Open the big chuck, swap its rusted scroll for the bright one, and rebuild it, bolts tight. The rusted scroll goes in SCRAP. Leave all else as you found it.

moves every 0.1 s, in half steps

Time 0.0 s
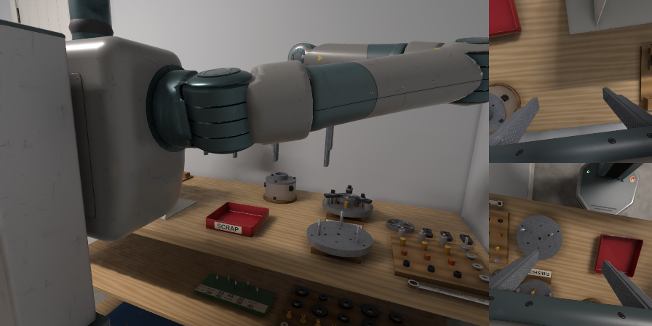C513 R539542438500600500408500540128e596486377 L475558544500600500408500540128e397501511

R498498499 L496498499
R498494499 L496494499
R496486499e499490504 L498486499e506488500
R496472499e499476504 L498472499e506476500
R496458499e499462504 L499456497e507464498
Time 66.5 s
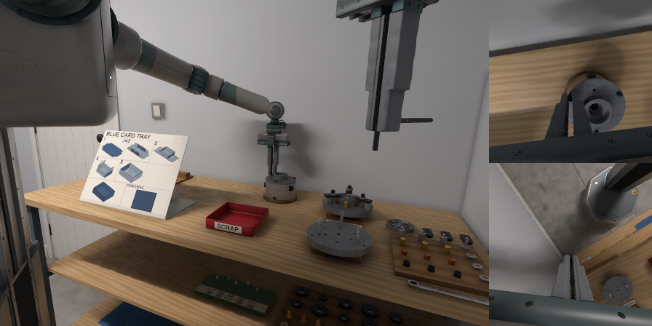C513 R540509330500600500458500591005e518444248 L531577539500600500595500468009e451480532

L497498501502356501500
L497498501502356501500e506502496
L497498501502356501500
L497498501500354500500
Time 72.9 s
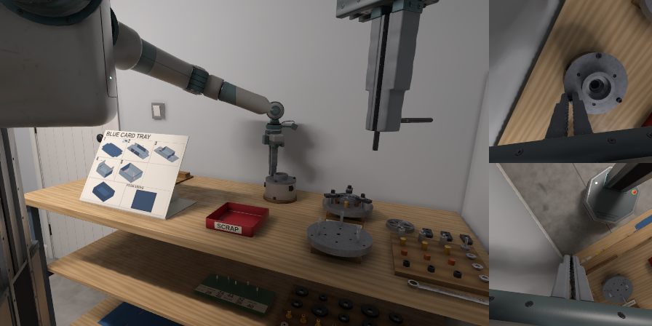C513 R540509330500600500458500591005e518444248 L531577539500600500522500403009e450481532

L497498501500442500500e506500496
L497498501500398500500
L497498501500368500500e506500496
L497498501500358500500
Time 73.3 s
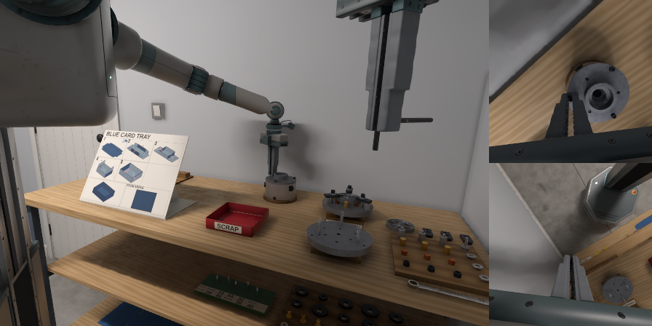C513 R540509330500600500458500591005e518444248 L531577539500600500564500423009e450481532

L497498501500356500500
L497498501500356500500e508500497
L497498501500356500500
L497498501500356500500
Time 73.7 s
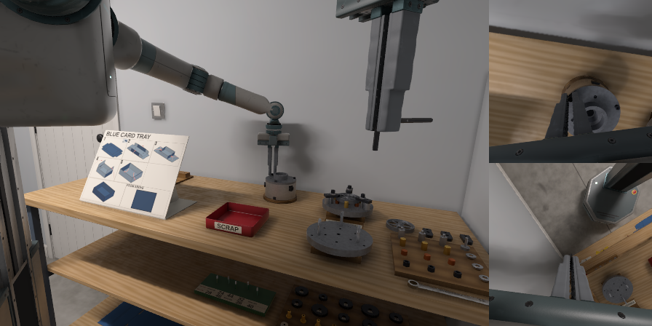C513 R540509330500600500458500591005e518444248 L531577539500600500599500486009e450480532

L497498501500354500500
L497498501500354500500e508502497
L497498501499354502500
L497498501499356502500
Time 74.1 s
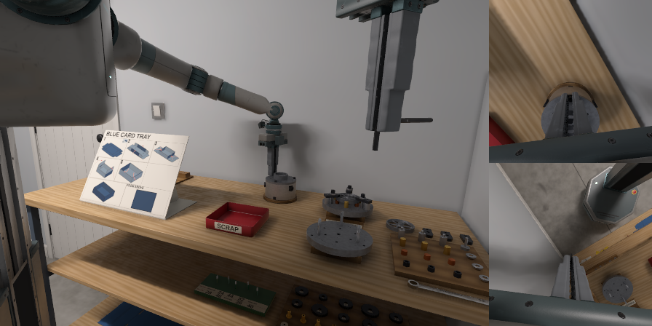C513 R540509330500600500458500591005e518444248 L531577539500600500568500573009e450481532

L497498501499356502500e508502495
L497498501500356500500
L497498501502354501500
L497498501502354501500e508502497
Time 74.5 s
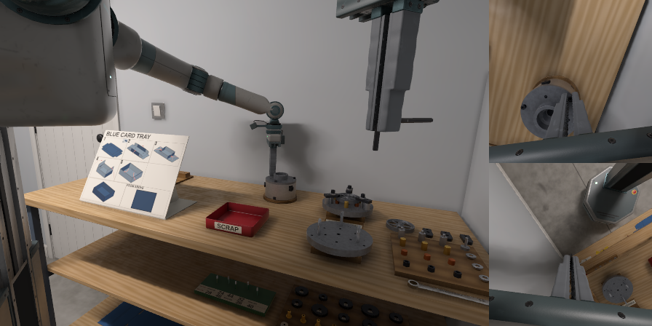C513 R540509330500600500458500591005e518444248 L531577539500600500500500600009e450481532

L497498501500354500500
L497498501500356500500
L497498501500356500500e506504496
L497498501500356500500
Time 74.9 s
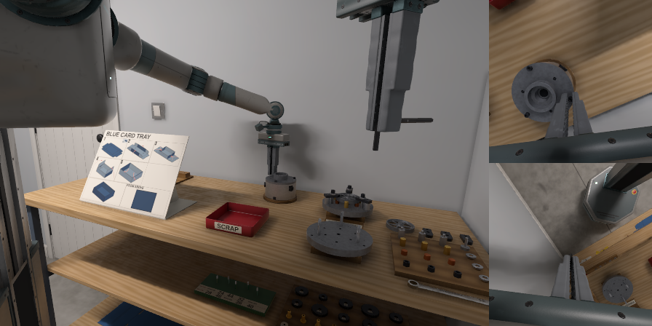C513 R540509330500600500458500591005e518444248 L531577539500600500425500566009e450482532

L497498501500354500500
L497498501500354500500e508502497
L497498501500354500500
L497498501500354500500
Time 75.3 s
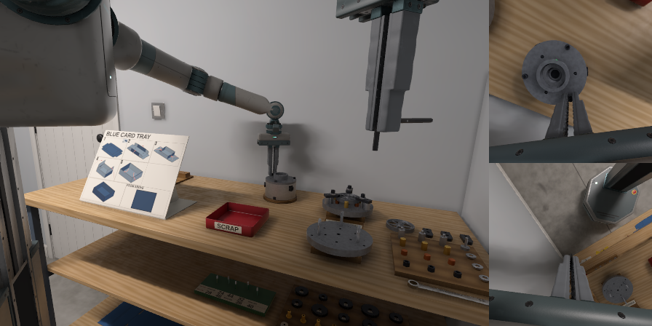C513 R540509330500600500458500591005e518444248 L531577539500600500403500476009e450482532

L497498501500356500500e508502497
L497498501500356500500
L497498501500360500500
L497494501500396500500
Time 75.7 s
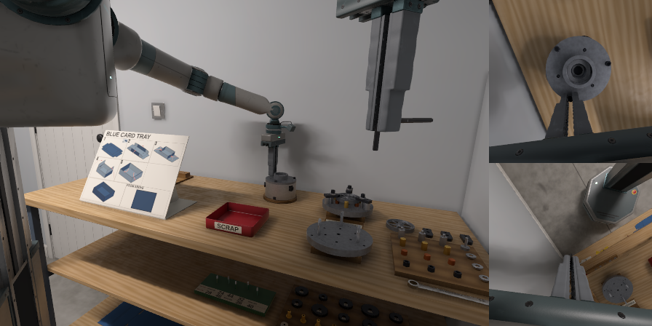C513 R540509330500600500458500591005e518444248 L531577539500600500453500412009e450482532

L497492501
hold
hold
hold
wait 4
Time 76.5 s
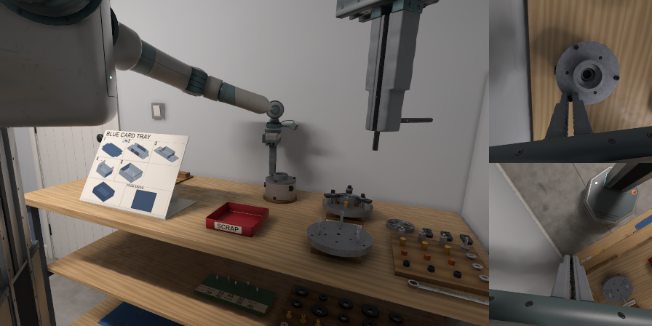C513 R540509330500600500458500591005e518444248 L531576539500600500476500403009e449482532

hold
L498490499
L498482499
L498474499
L498472499
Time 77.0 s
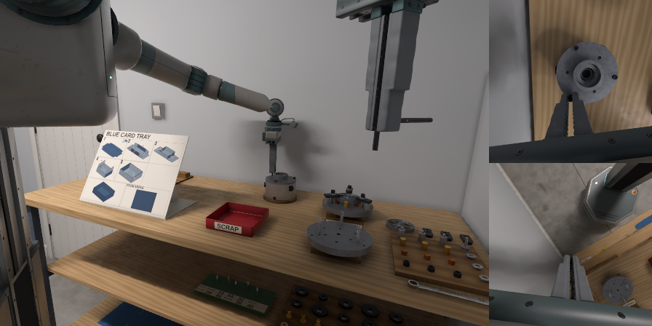C513 R540509330500600500458500591005e518444248 L531573539500600500476500403009e449481532

L498468499
L496466499
L485462501500506500500e495476509
L468458505500516500500
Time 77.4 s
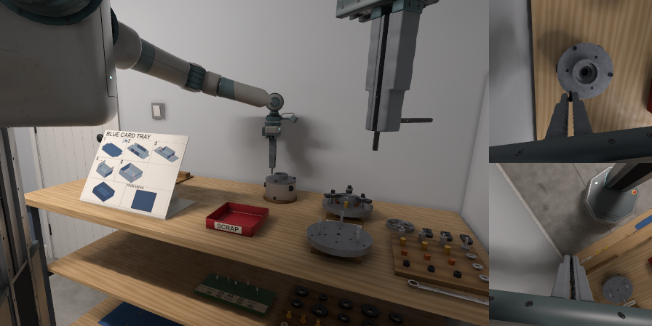C513 R540509330500600500458500591005e518444248 L531569539500600500476500403009e448478533

L436458516500528500500
L404464527499538502500
L374474539499546502500
L358484546500552500500
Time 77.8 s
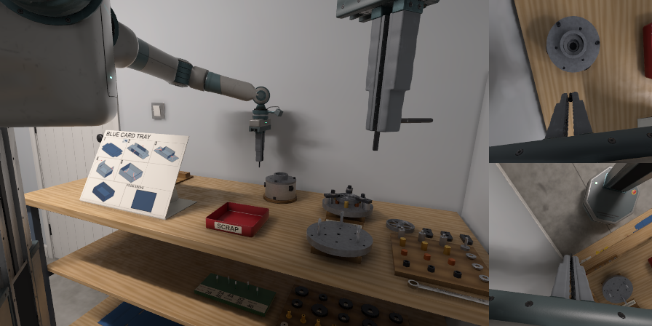C513 R540509330500600500458500591005e518444248 L514562544500600500453500411009e434474539

L349492554500554500500
L347498557499556502500
L349502560499556502500
L350506563499556502500
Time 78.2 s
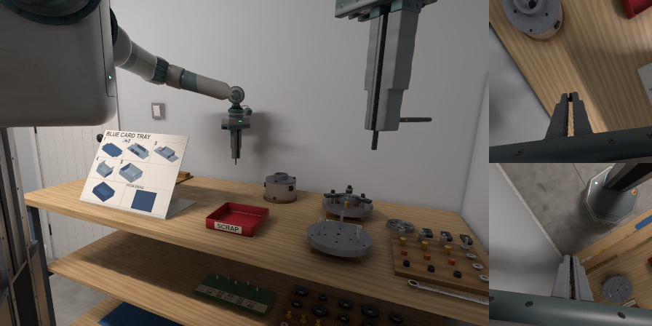C513 R540508330500600500458500591005e518444248 L489562554500600500427500431009e410471544

L353508566499556502500
L354508568499558502500
L355510571500558500500
L356512574500558500500
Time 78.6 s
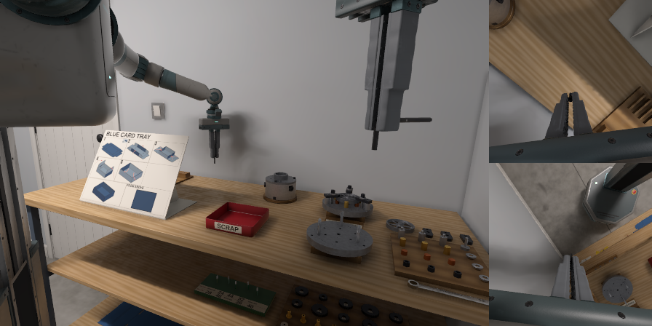C513 R540508330500600500458500591005e518444248 L467564565500600500410500456009e389468544

L357514576500556500500
L360514579500556500500
L362514582500556500500
L363516585502558501500
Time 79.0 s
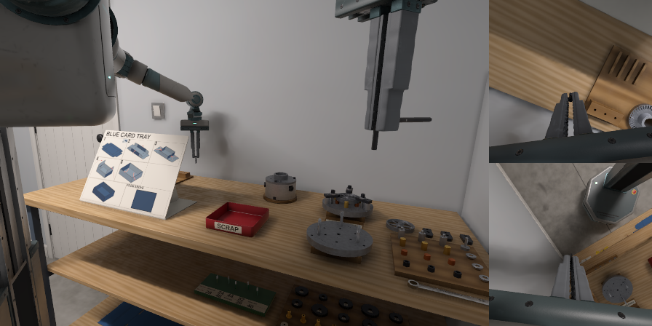C513 R540508330500600499458500591005e518444248 L440567580500600499400500491009e375465541

L366518588502558501500
L370522589502558501500
L377522586502554501500
L390522580502550501500
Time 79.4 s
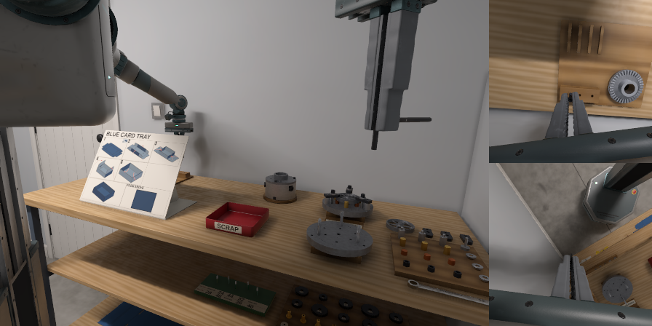C513 R540508330500600499458500591005e518444248 L419571595500600499403500524009e369463539

L412524567502540501500
L435524552502532501500
L462516533502520501500
L482506514
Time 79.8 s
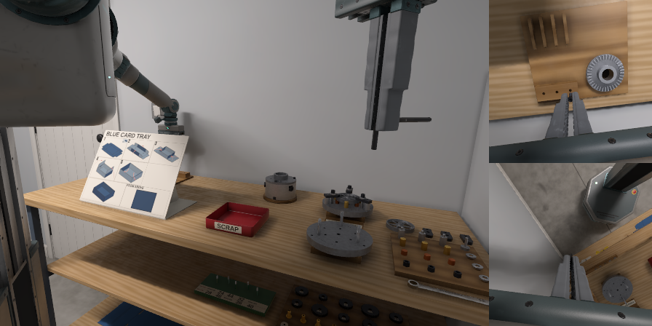C513 R540508330500600499458500591005e519444248 L408575604500600500409500540009e371465540

hold
hold
hold
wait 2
L501498496
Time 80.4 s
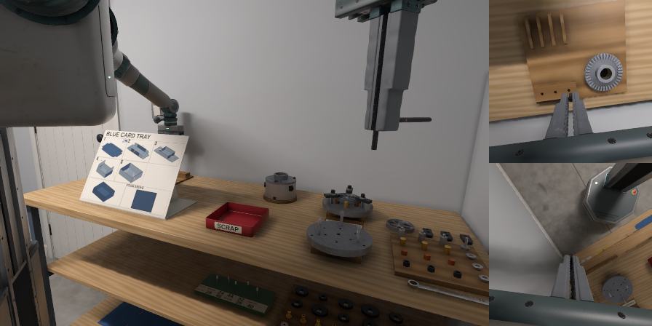C513 R540508330500600499458500591005e519444248 L408575604500600500409500541009e371465540

hold
hold
hold
hold
L501516496
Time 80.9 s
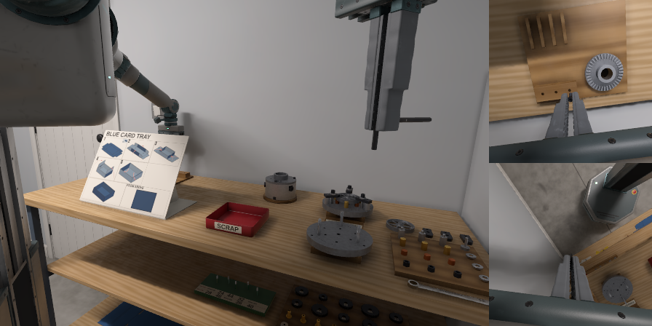C513 R540508330500600499458500591005e519444248 L408576604500600500409500541009e371465540

L505534498
L505540498
L503530499
L501522498
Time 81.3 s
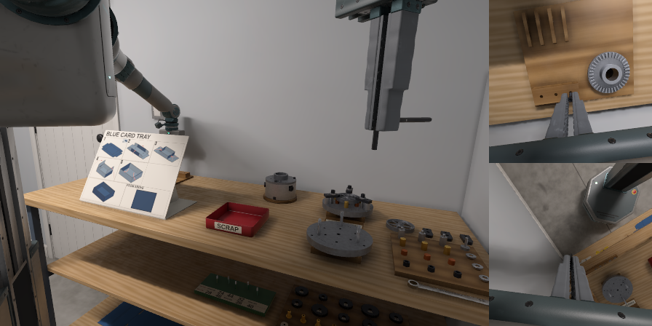C513 R540508330500600499458500591005e519444248 L409582604500600500409500541009e375468541

L499520497
L497524497
L499528497
L499526497
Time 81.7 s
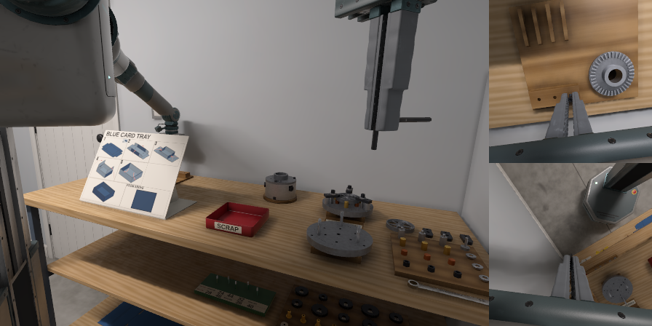C513 R540508330500600499458500591005e518444248 L409587604500600500409500541009e377470541

L499520497
hold
hold
L499498497
hold
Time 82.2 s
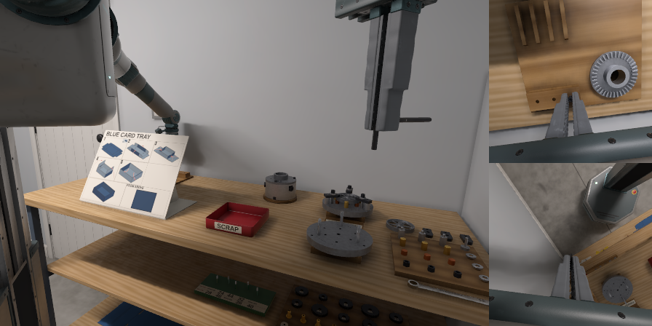C513 R540508330500600499458500591005e519444248 L409589604500600500409500541009e378472541

hold
hold
L499498497500502500511
hold
L499496497
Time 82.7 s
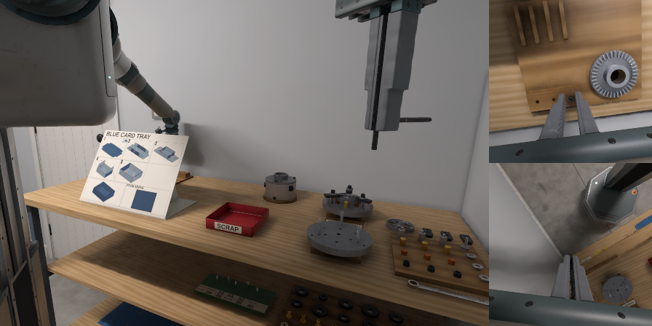C513 R540508330500600499458500591005e519444248 L409589604500600500409500542020e378472541

hold
L499488497
L499474497
L502454494500510500500
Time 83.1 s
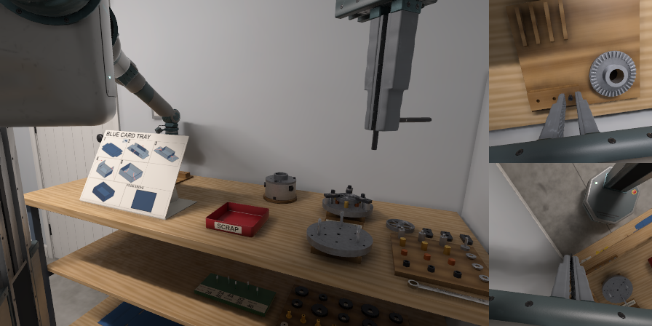C513 R540508330500600499458500591005e519444248 L409587604500600500409500542020e378471541

L509438486500530500500
L527426468500556500500
L550420442500582500500
L574422419500602500500
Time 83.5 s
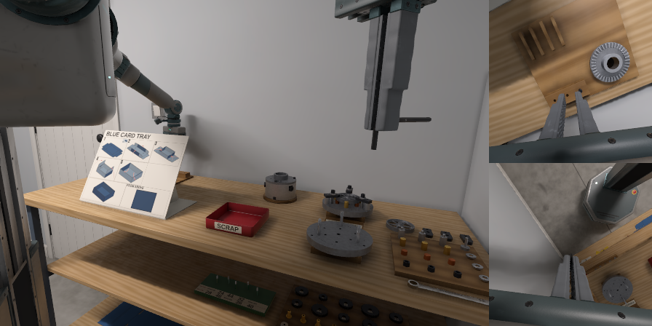C513 R540508330500600499458501591005e519444248 L413577600500600500424500565020e371465540

L593430403500614500500
L605444394500618500500
L612454391498620499500
L616462392498622499500
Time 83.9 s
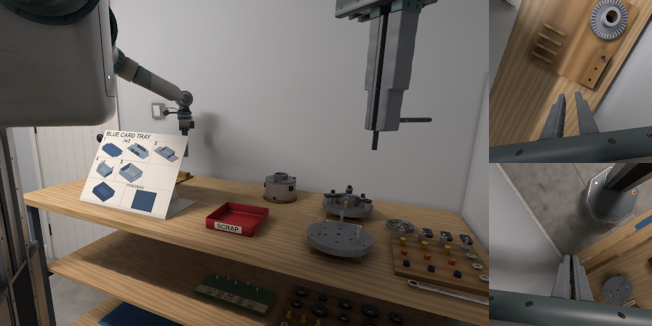C513 R540508330500600499458500591005e519444248 L430566583500600501482499598020e367462539

L619470391498622499500
L622474393498622499500
L624478395498622499500
L627480398498622499500e579524522
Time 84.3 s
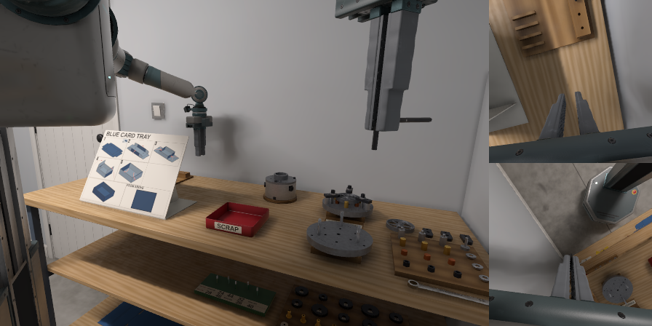C513 R540508330500600499458500591005e519444248 L454561563500600500559500581020e375465541

L628484399500620500500e594526519
L630486402500622500500
L634488401500624500500
L633492405498622499500
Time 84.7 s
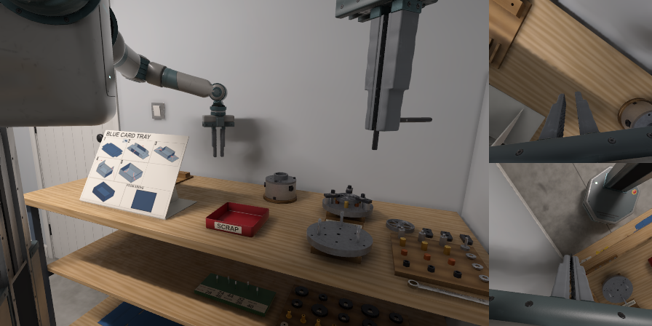C513 R540508330500600499458500591005e519444248 L476560547500600500598500522020e391469544

L634494408498622499500
L635496410498622499500e639524495
L638498414501622498500
L637502415501622498500
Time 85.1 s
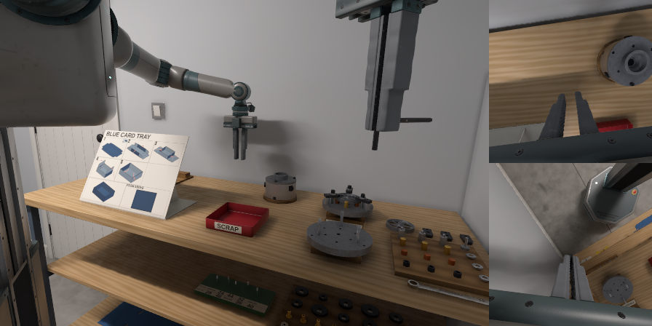C513 R540508330500600499458500591005e518444248 L499559532499600500588500452020e414474544

L638508418501622498500
L634514423499618497500
L630520430499612497500
L609528443501598498500e619520453
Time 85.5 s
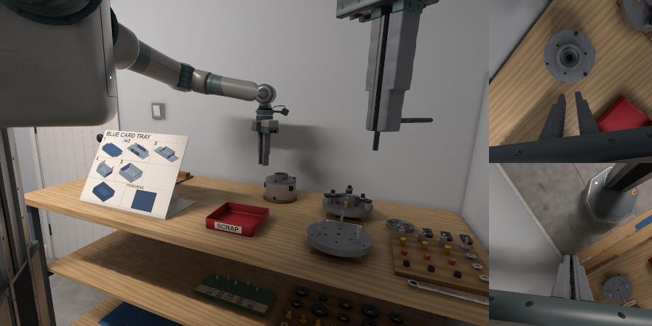C513 R540509330500600499458500591005e518444248 L522562519500600499537500407020e438478538

L585536457501582498500e596518457
L555540474501558498500
L529542485501534498500
L508536495501516498500
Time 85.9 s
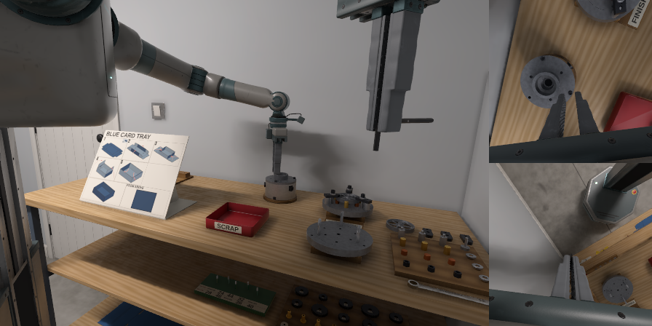C513 R540509330500600500458500591005e518444248 L532568514499600500506500400020e450481532

hold
hold
hold
L498498499500500500500
hold
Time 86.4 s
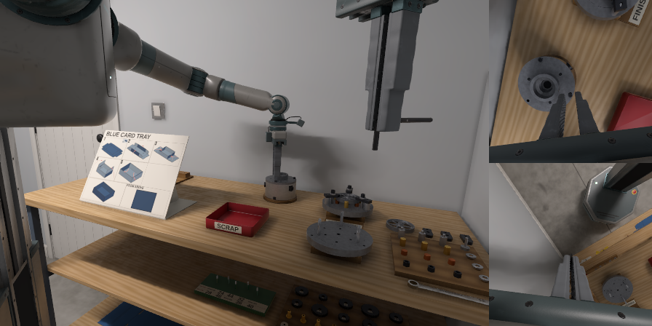C513 R540508330500600500458500591005e518444248 L532571514500600500503500400020e451483531

L498500499500502500500
L497506501500508500500
L496514500500516500500
L496522500500516500500
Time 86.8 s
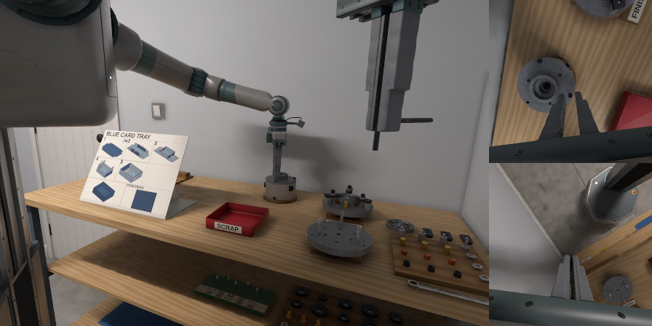C513 R540509330500600500458500591005e518444248 L532572514500600500499500400020e451483531

L498524499
L498522499
L498516499
L498510499
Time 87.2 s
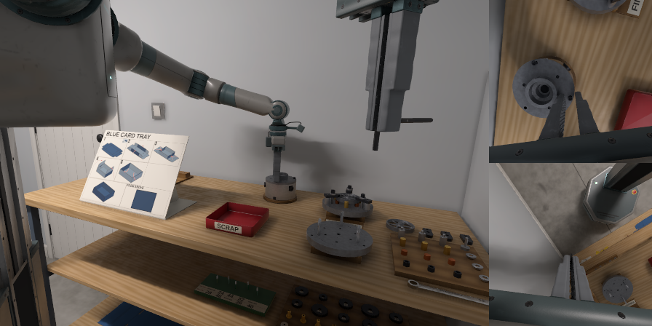C513 R540509330500600500458500591005e518444248 L532576514500600500495500400020e451485530

L498504499500498500480
hold
hold
hold
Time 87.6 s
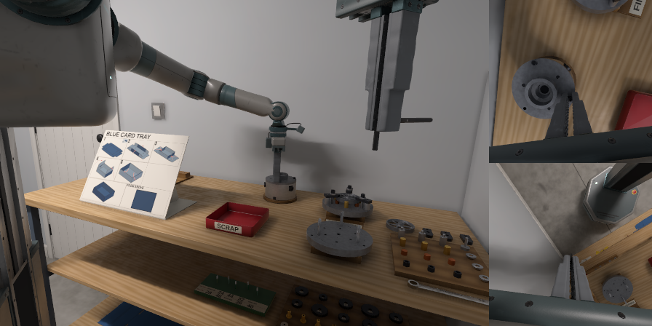C513 R540508330500600500458500591005e518444248 L532577514500600500496500400008e452485530

L496498499500494500500
L496498499500454500500
L496498499500408500500
L496498499500372500500e501508496
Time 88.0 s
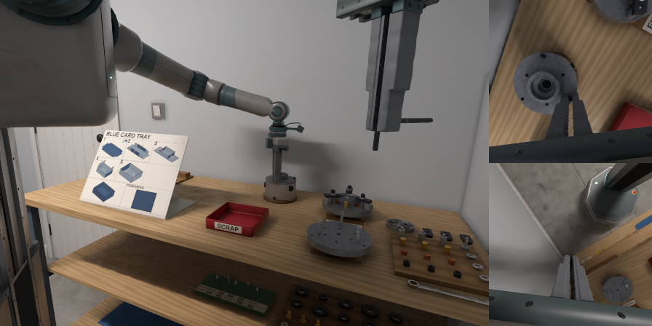C513 R540509330500600499458500591005e518444248 L532577515500600500527500404008e451486530

L496498499500358500500
L496498499500354500500
L497498497500354500500
L499498497500354500500e500512496
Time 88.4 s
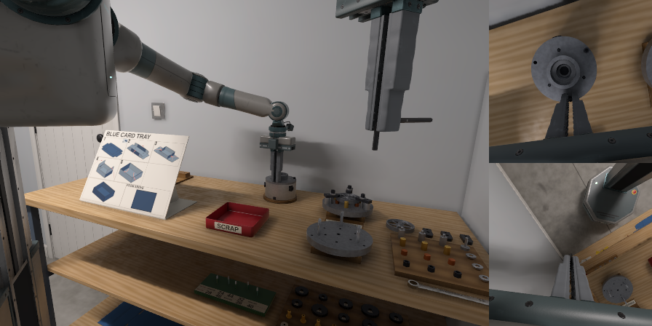C513 R540508330500600500458500591005e518444248 L532577515500600500590500456008e451488530

L499498497500354500500
L499498497500354500500
L499498497500354500500e502512494
L499498497500354500500
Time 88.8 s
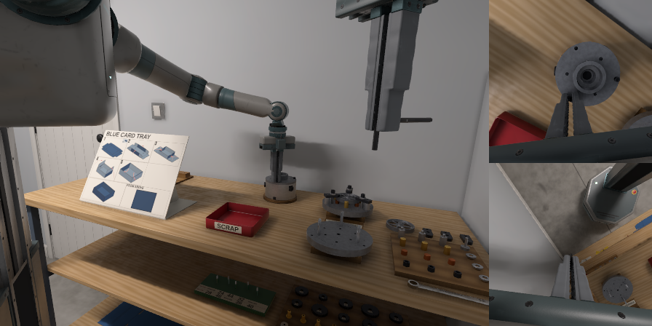C513 R540508330500600500458500591005e518444248 L532577515500600500592500539008e450490529

L499498497500354500500
L501498498500354500500
L501498498501354498500e502514494
L501498498501354498500
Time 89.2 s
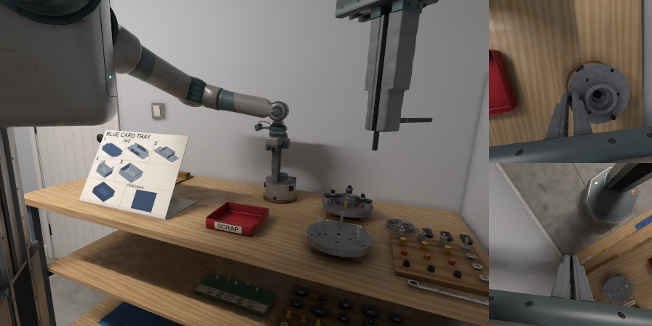C513 R540508330500600500458500591005e518444248 L532577515499600500542500591008e450492529

L501498498501354498500
L501498498499354497500e502514494
L501498498501354498500
L502498501501354498500
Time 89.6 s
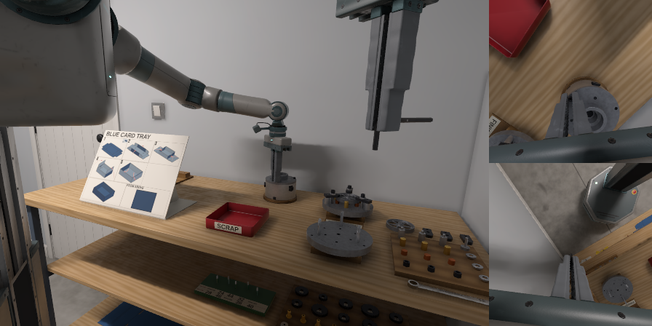C513 R540508330500600500458500591005e518444248 L532577514500600500459499591008e449494528

L502498501500354500500
L502498501500354500500e501518492
L500498500501354498500
L500498500501354498500
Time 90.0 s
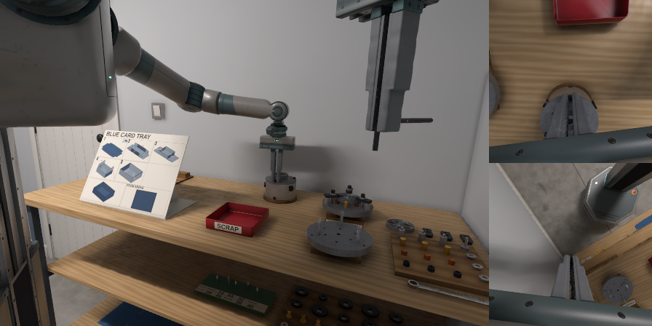C513 R540509330500600500458500591005e518444248 L532577514499600500402499519008e449497527

L499498502501354498500
L499498502501354498500e501518492
L499498502501354498500
L499498502500356500500
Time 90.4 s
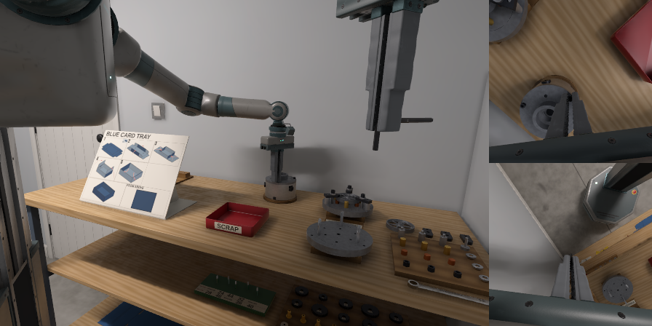C513 R540509330500600500458500591005e518444248 L532577514500600500416500446008e448501526

L497498501500390500500
L497498501500436500500
hold
hold
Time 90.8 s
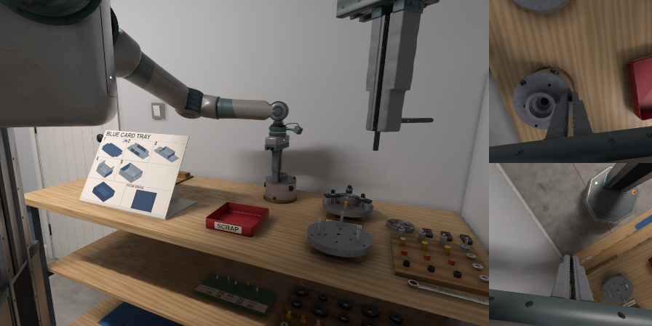C513 R540509330500600500458500591005e518444248 L532577514500600500451499413008e448503525

hold
L497498501500500500510
L497498501500500500508
hold
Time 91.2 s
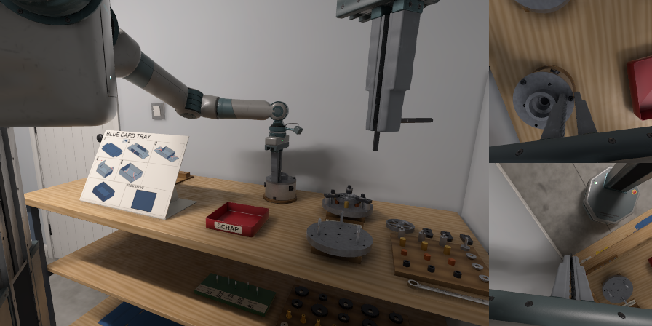C513 R540509330500600500458500591005e518444248 L532577515500600500451499413016e448503525

hold
hold
L498500499500534500500e506490500
L498500499501580498500
L498500499501620498500
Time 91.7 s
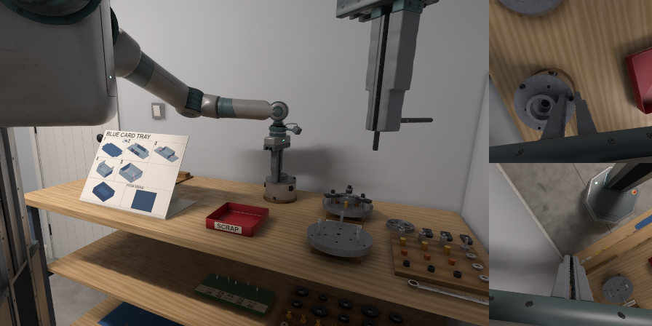C513 R540508330500600500458500591005e518444248 L532577515500600500437500422016e448502526

L496500499500638500500
L496498499500644500500e509480505
L497498501500644500500
L497498501500644500500
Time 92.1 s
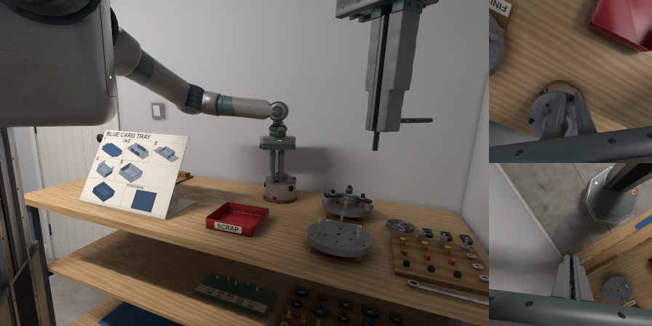C513 R540509330500600500458500591005e518444248 L532577514500600500400500494016e448499527

L498498499500644500500
L498498499500646500500e509480504
L496498499500646500500
L498498499500646500500
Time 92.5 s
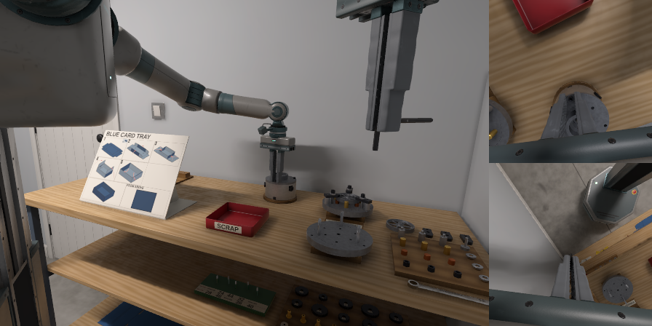C513 R540509330500600500458500591005e518444248 L532577514500600500430500571016e449496528

L498498499500644500500
L498498499500644500500e508484501
L497498501500644500500
L497498501500646500500
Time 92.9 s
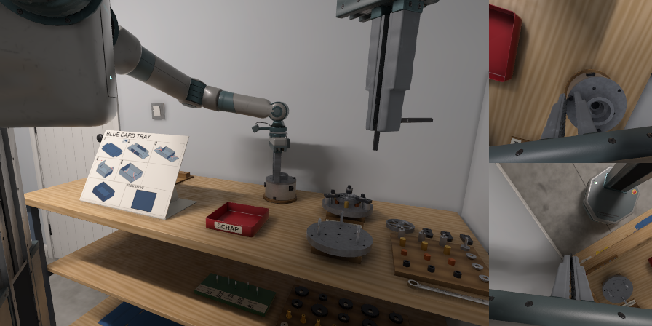C513 R540508330500600500458500591005e518444248 L532577514500600500507500600016e449493529

L497498501500646500500
L498496499500646500500e508484501
L498498499500644500500
L498498499500644500500
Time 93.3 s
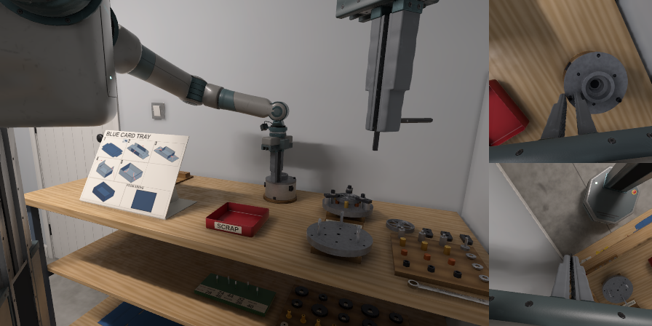C513 R540509330500600500458500591005e518444248 L532577514500600500580500560016e450490529

L498498499500644500500
L498498499500646500500e509486499
L496498500500646500500
L497498501498646499500
